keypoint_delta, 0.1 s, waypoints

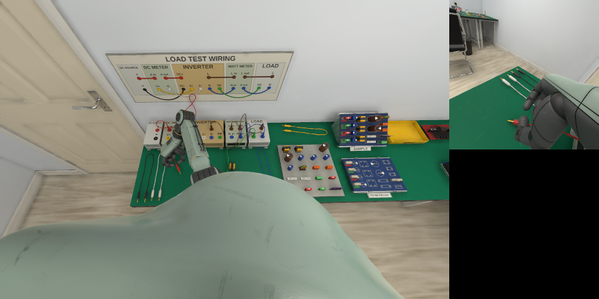R -250 847 370, 16 93 -33, -94 3 -35, 4, tips 22 39 128, 24 73 131, 8 52 89, -14 49 80. Base. Head 15 61. Camera 902, 0 88 48, 100 0 0

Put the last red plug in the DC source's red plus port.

R494539503498496493508495494t500500500i500500500m500500499r500500498 B500500500 E501500
